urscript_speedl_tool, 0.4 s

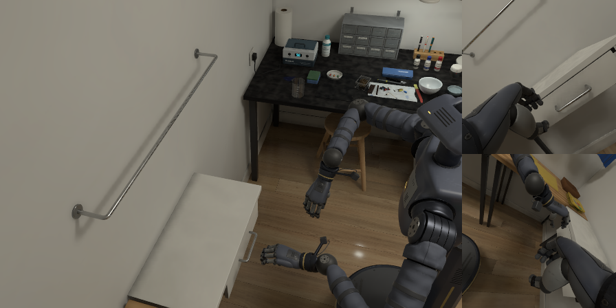R 275 1281 1045, 2 100 2, -59 3 -81, 34, tips 15 22 125, 21 72 126, 4 72 125, -13 71 121, -27 74 109. L 71 1329 865, -57 79 23, 74 61 -29, 33, tips 15 -22 124, 21 -71 125, 4 -71 125, -13 -71 122, -28 -73 109. Base. Camera 1458, -4 68 74, 100 6 0

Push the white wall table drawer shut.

speedl(in_tool([0.000, 0.000, 0.000, 0.00, 0.00, 0.00]), a=5) # right
rq_move(163) # right
set_thumb([0.000, 0.000, 0.000]) # right
set_index([0.000, 0.000, 0.000]) # right
set_middle([0.000, 0.000, 0.000]) # right
set_ring([0.000, 0.000, 0.000]) # right
set_little([0.000, 0.000, 0.000]) # right
speedl(in_tool([-0.006, 0.039, -0.093, -0.17, 0.00, 0.00]), a=5) # left
rq_move(129) # left
set_thumb([-0.001, 0.014, -0.001]) # left
set_index([0.000, -0.013, 0.000]) # left
set_middle([0.000, -0.016, 0.000]) # left
set_ring([0.000, -0.017, 0.000]) # left
set_little([0.000, -0.016, 0.000]) # left
set_base([0.000, 0.000, 0.000])
